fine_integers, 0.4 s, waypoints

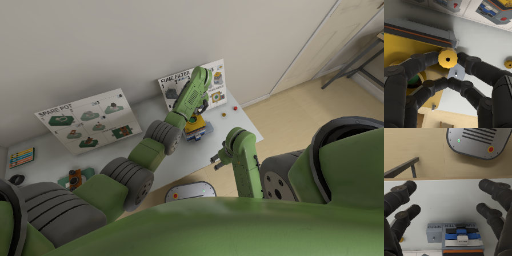R 233 -191 179, 0 0 -100, -26 97 0, 79, tips 18 -48 147, 18 47 146, -18 48 147, -18 -48 147. L 544 -126 160, 0 0 -100, 47 -88 0, 19, tips 18 17 147, 18 -18 147, -18 -6 142, -18 6 143. Base. Camera 95 -12 856, 44 -7 -89, -17 -99 0
23281,-19065,17891,-4066,31109,42,7923,1842,-4781,14687,1842,4742,14635,-1842,4838,14700,-1842,-4813,14666,54350,-12628,15976,30478,7570,42,1856,1832,1682,14679,1842,-1774,14654,-1842,-555,14246,-1842,614,14267,0,0,0

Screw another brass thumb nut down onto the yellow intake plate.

23272,-19057,17892,-4064,31096,19,7958,1842,-4774,14690,1842,4776,14635,-1842,4829,14708,-1842,-4773,14667,54038,-12123,16014,31298,2603,19,358,1811,171,14077,1842,315,13787,-1842,316,13803,-1842,-244,13883,14,0,0
